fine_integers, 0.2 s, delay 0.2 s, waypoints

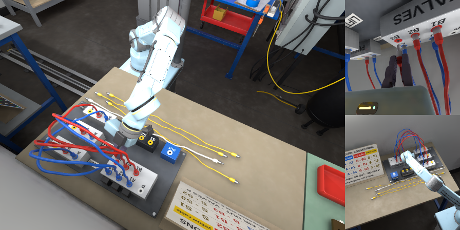R 690 298 110, 59 -14 -79, 22 98 -1, 12. Camera 833 500 665, -54 -17 -82, -43 90 9
68956,29816,10954,2722,24742,-1002,1195

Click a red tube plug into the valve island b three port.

69704,29551,10265,2875,24744,-923,702
